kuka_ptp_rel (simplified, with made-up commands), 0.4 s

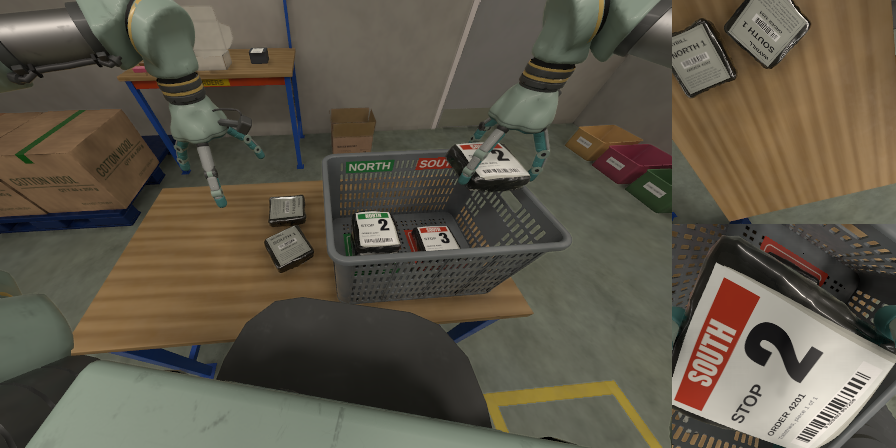R joints 114 39 -99 85 -114 121 -8, 537 -249 1032, 0 0 -100, -98 -20 0, 139, tips 0 -78 147, 67 37 147, -68 38 147. L joints 125 53 -111 106 -105 112 -143, 450 301 1017, 0 0 -100, -91 -41 0, 142, tips 0 91 141, 79 -46 141, -79 -46 141. Torso joints 282. Base. Camera 102 11 1312, 63 9 -77, 14 -99 0

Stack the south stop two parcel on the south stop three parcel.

R: PTP_REL {A1 -4.62, A2 0.89, A3 0.90, A4 2.63, A5 -0.92, A6 -4.12, A7 3.39}
R: GRIP(124.4)
L: PTP_REL {A1 -3.35, A2 -4.87, A3 2.95, A4 -0.92, A5 0.78, A6 -1.69, A7 12.48}
L: GRIP(141.5)
L: SET_thumb({thumb_x 0.0, thumb_y 5.2, thumb_z -4.5})
L: SET_index({index_x 3.7, index_y -2.1, index_z -3.5})
L: SET_middle({middle_x -3.7, middle_y -1.9, middle_z -3.7})
